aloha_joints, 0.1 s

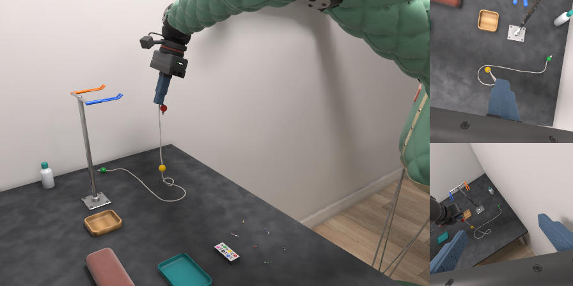R joints 115 43 -81 103 -87 66 36, 801 -71 1346, 58 49 -66, 56 -82 -11, 110. L joints -50 140 51 101 -83 79 103, 829 285 1074, 22 27 -94, 78 -63 0, 0. Torso joints 572. Camera 403 1132 1353, 28 -87 -40, -95 -30 0
[-0.867, 2.448, 0.893, 1.767, -1.444, 1.376, 1.801, 0.00, 1.999, 0.748, -1.406, 1.803, -1.519, 1.146, 0.620, 1.00, 0.572]

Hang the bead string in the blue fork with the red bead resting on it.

[-0.832, 2.456, 0.909, 1.708, -1.403, 1.435, 1.758, 0.00, 1.999, 0.749, -1.407, 1.804, -1.520, 1.146, 0.620, 1.00, 0.572]
